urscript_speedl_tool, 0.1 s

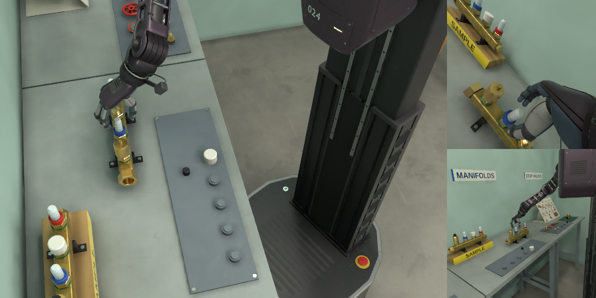R -240 990 820, -2 100 0, -91 -2 -41, 44, tips 12 11 104, 20 68 105, 5 68 105, -8 34 50, -18 34 46. Base. Camera 1123, 0 80 60, 100 0 0

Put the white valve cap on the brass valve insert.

speedl(in_tool([0.109, -0.168, -0.071, -0.93, 0.03, -0.25]), a=5)
rq_move(115)
set_thumb([0.000, 0.000, 0.000])
set_index([0.000, 0.000, 0.000])
set_middle([0.000, 0.000, 0.000])
set_ring([0.000, 0.000, 0.000])
set_little([0.000, 0.000, 0.000])
set_base([0.000, 0.000, 0.00])
